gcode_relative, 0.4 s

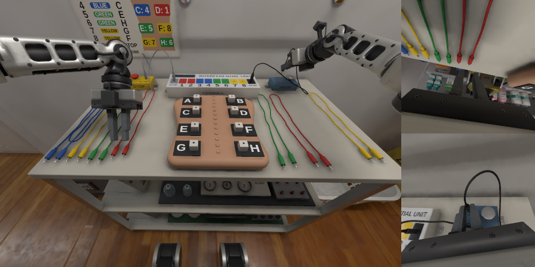R 755 -363 98, 75 17 -64, 22 -98 0, 11. L 390 217 56, -65 1 -76, -2 -100 0, 20. Base. Head 0 46. Camera 121 0 345, 70 0 -72, 0 -100 0

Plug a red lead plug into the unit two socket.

T1 G91 G1 X1.2 Y-0.3 Z-6.7 A0.0 B0.0 C0.0 S0.0
